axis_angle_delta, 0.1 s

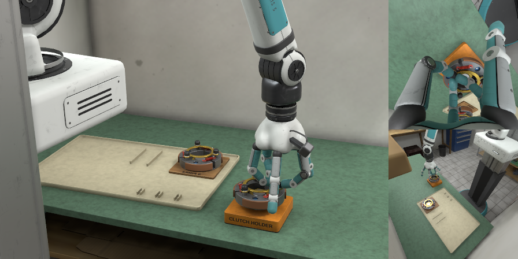R 532 -193 76, 0 0 -100, 1 100 0, 10, tips 0 -13 133, 97 -31 142, 7 11 133, -8 11 133, -89 -29 145. Base. Camera -559 -677 667, 79 49 -37, 52 -85 -2

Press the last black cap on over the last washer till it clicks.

position: 0.0 0.0 0.0; gripper: 1.3; thumb: 0.0 -0.3 0.0; index: 0.0 0.0 0.0; middle: 0.2 0.2 0.0; ring: -0.2 0.2 0.0; little: -0.1 0.0 0.0
